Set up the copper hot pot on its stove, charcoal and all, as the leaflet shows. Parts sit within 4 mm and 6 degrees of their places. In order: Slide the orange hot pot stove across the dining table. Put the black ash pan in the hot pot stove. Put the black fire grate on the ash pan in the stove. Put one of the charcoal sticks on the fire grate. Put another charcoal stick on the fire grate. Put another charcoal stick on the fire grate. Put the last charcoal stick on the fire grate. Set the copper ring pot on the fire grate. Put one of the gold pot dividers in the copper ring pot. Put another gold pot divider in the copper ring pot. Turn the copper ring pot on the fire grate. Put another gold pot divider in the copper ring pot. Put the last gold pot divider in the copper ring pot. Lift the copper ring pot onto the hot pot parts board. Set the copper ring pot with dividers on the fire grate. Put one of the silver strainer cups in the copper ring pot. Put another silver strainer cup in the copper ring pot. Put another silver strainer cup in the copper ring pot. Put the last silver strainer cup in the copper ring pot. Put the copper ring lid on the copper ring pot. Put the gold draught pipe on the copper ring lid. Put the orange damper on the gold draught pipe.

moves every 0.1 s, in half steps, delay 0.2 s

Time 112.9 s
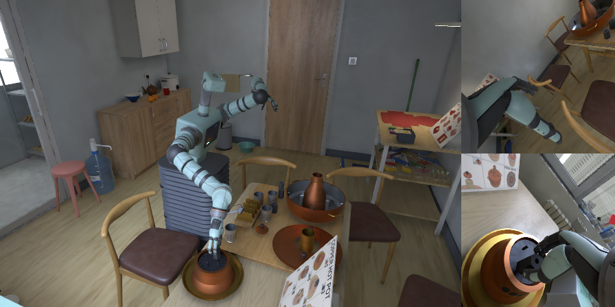C525 R482689458500600500465500406038t513514604i518565606m503564605e436624528 L562636734500600501412500547080t513510603i518411604m503410605e541598678

R516442525500494500500
R531464545500486500500
R543486562499480502500
R554498574500476500500
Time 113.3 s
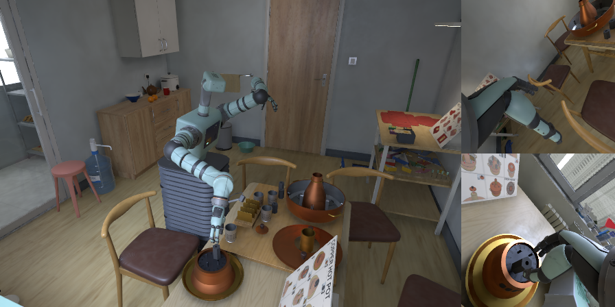C525 R486680463500600500470500405038t513514604i518565606m503564605e433620529 L562636735500600501412500547080t513510603i518411604m503410605e541598678

R559504584502476501500e506492502
R561508588502474501500e514492501
R562508586501474498500
R562508586501474498500
